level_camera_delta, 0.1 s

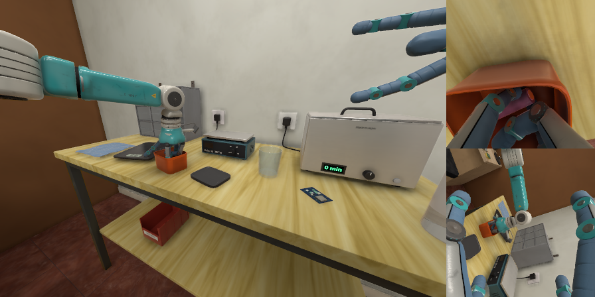R 180 -71 197, -93 7 36, 30 -40 86, 126, tips 0 -73 123, 72 0 123, 0 72 123, -72 0 123. L -175 206 485, -8 99 9, 99 9 -9, 62, tips 0 -23 85, 8 0 127, 0 -98 106, -19 0 129. Camera 232, 0 31 95, 100 0 0

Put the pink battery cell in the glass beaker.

R500500500500500500500 L500479500500500500499t500500500i483500490m500500500r518500493
